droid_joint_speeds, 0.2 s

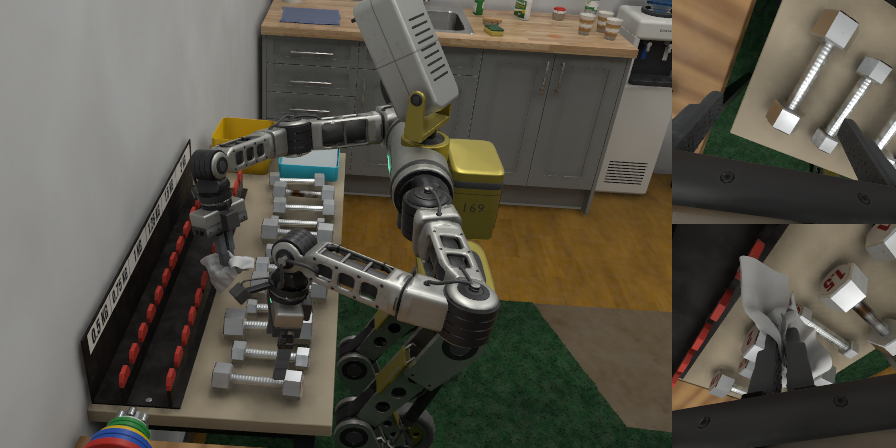R joints 86 -15 -76 50 90 -95 103, 444 148 128, -17 15 -97, -62 -78 -1, 6. L joints 87 101 -81 125 89 -88 37, 312 421 128, 14 3 -99, 20 -98 0, 110. Torso joints 373. Base. Camera 223 1333 942, 0 -86 -52, -100 -3 5

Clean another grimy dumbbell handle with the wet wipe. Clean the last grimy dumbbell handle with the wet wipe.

[-0.08, 0.31, -0.09, 0.86, -0.09, -0.04, -0.02, 0.94, 0.00, 0.00, 0.00, 0.00, 0.00, 0.00, 0.00, 0.00, 0.000, 0.000, 0.000, 0.00]
